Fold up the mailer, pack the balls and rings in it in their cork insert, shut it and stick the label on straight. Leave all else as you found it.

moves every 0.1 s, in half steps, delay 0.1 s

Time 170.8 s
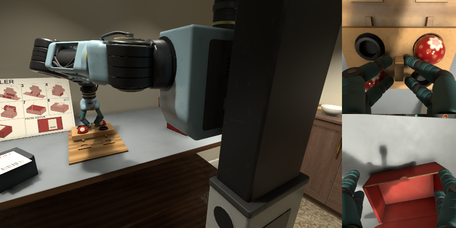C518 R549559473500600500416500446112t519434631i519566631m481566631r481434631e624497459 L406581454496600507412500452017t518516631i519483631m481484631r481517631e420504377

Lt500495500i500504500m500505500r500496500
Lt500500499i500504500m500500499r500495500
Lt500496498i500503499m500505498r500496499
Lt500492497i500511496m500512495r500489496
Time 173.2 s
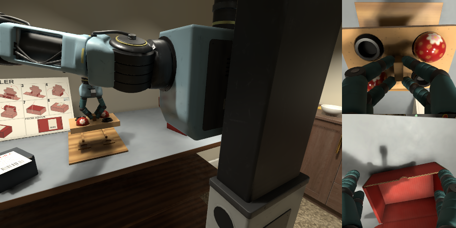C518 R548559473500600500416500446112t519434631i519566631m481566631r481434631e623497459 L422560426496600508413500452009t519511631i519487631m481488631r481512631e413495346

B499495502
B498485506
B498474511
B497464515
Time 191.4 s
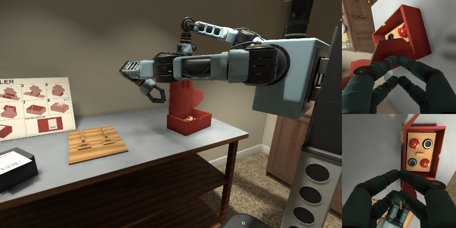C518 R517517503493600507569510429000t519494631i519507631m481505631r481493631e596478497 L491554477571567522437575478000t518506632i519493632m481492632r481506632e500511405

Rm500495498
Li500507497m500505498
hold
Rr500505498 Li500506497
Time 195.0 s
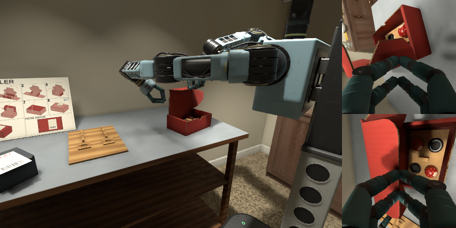C518 R531539489466587535560549437000t519495630i519507631m481503630r481495631e613475510 L491554477571566522437575478000t518507631i519494631m481492630r481505630e500511405

R502502501502500501500t500506498i500489495m500491496r500509496 Li500503498
R503470499492500493500t500505498i500490496m500491496r500508496
R499436504484500484500m500491496r500508496 Lt500498499i500503498
R492412510477500480500
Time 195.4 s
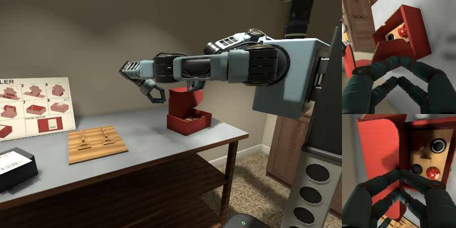C518 R531540489466587536560550437000t519495631i519507631m481505631r481494631e612475510 L491554477571566522437575478000t518507630i519494630m481492630r481505630e500511405

R508418528467508479500
R542448552453524483500
R573476572441540487500t500506498i500490495r500509496
R590492584436550490500t500507497i500488494m500490495r500510495
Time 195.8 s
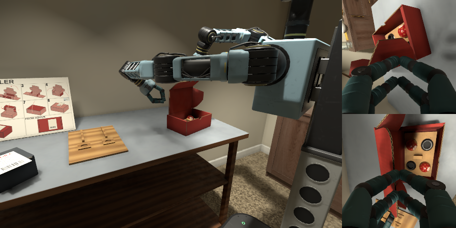C518 R532527493478596520561529426000t519495631i519507632m481503631r481494631e616475511 L491554477571566522437575478000t518507630i519494630m481492630r481505630e500511405

R591500589436552490500i500487494m500488495r500512495
R586508591437552488500t500508496i500486493m500487493r500513494
R561526591435552487500t500509496i500485492m500485492r500515493
R526552588435552487500t500510495i500483491m500484491r500516492
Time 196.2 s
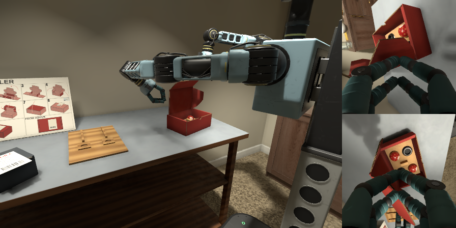C518 R548526508485598486535492407000t519495631i519506631m481504631r481493631e632483521 L491554477571567522437575478000t518507630i519494630m481492630r481505630e500511405

R493576584435550487500t500504499i500492497m500493497r500508497
R473590577437550488500t500502499i500495498m500496498r500505498
R469600562437550488500t500501499
R479610539437552488500i500495497r500505497
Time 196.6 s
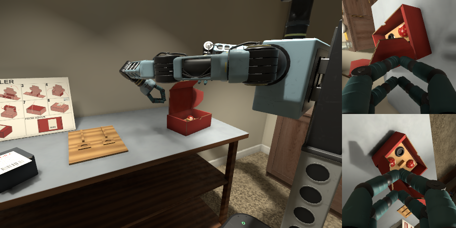C518 R549537523483586452504451413000t519495631i519507632m481505631r481493631e631495524 L491554477571567522437575478000t518507630i519494630m481492630r481505630e500511405

R490596518451542490500m500496497
R498558506472526495500r500504498
hold
R501504496r500504498 Li500504499
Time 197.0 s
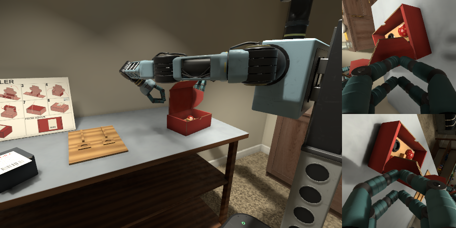C518 R546554528473568432480427435000t519494631i519507631m481505631r481493631e625508523 L491554478571567522437575478000t518507630i519494630m481492630r481505630e500511405

Rt500502499i500496498
hold
R503498499
hold
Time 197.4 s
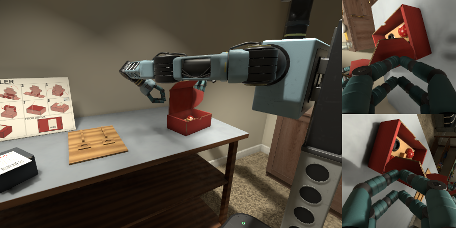C518 R546554528472568432479427436000t519494630i519507631m481505630r481493631e626509523 L491554477571566522437575478000t518507630i519494631m481492630r481505630e500511405

R501496496
hold
hold
Rm500496498
Rt500501499
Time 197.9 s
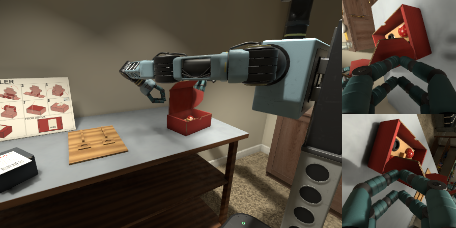C518 R545554528472568432479427435000t519494630i519507631m481505630r481493631e626509523 L491554477571566522437575478000t518507630i519494631m481492630r481505630e500511405

Rr500503498
R499498496 L507498498
R483498482499500497500 L520498509503500503500
R466498468497500497500 L536498518505500504500
R462498460499500497500m500497499 L541498522507500504500
R470498463502500501500 L537498521507500504500
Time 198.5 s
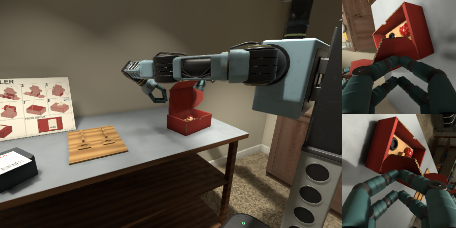C518 R543554525473568431478426436000t519494630i519507631m481505630r481492630e623509523 L494554479570567523436574479000t518507630i519494631m481492630r481505630e499511404

R481498468505500504500 L533498515506500506500
R490500472508500509500e511490506 L531500508508500509500
R503500472514500515500i500498499 L531500495514500515500
R516502470522500522500 L529502482523500520500i500502499
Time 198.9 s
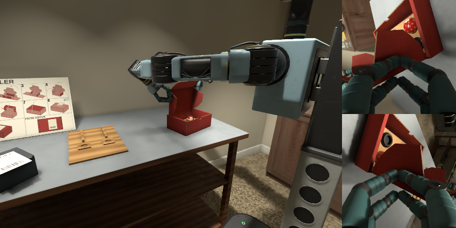C518 R538554520472569433479427434000t519493630i519505630m481505630r481492630e622508522 L499554483568569525433572482000t518508630i519495630m481492630r481505630e497510400

R523504470527500526500 L528504473528500524500t500498499e477494417
R527508469529500528500 L528508471531500527500e482492412
R524512472529500528500t500502499 L526512473531500529500i500501499
R523514474529500528500i500499499 L525516476529500528500
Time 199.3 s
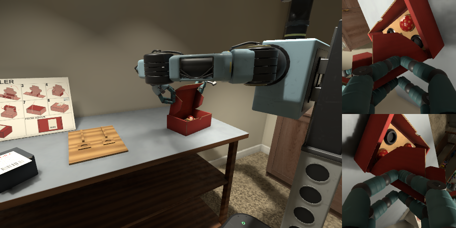C518 R541555515461573444490436424000t519493630i519505630m481505630r481492630e636505526 L504555479557573536423564493000t518508630i519496630m481492630r481505630e493509386

R520516477529500528500 L524518478529502526500
R520520477529500528500 L522520478529502526500
R520522479529500528500 L521522480529500526500m500503499
R520522479529500528500t500501500 L521524482529500528500
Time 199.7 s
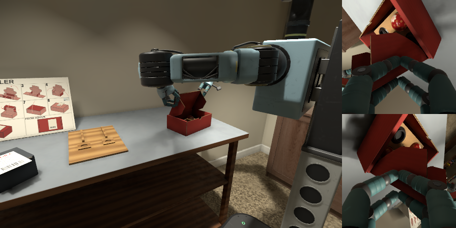C518 R545558511448574458500450413000t519493630i519506629m481505630r481492630e649505526 L507558476544574550413549504000t518508630i519495630m481492630r481505630e493510372

R517524480529500528500 L519524481529500528500
R514524483529500528500 L518526483529500528500
R513526485529500526500 L516528484529500526500t500499499
R511524485527500526500t500502499i500499500 L514526488527500526500
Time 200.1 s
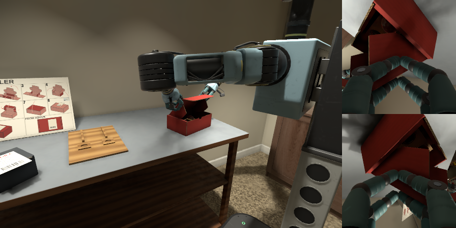C518 R547562508435570471507468406000t519492630i519505629m481505630r481492630e658506525 L510562473531571563406532511000t518508630i519495630m481492630r481505630e494511362

R508516488519500519500 L511518493520502517500
R506502496
R517468514508494496500 L503504499503500503500
R524434523515488486500
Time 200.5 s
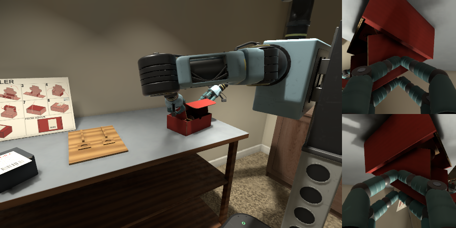C518 R549565507427565480510481402000t519492630i519505629m481505630r481492630e662507524 L512565471524565572403519515000t518509630i519496629m481492630r481505630e495512357

R513416500527476475500 L499502497
R492418466537468466500 L496500494
R466432432545462460500t500499501i500502501m500502501r500500501e384426513
R450446414548462457500
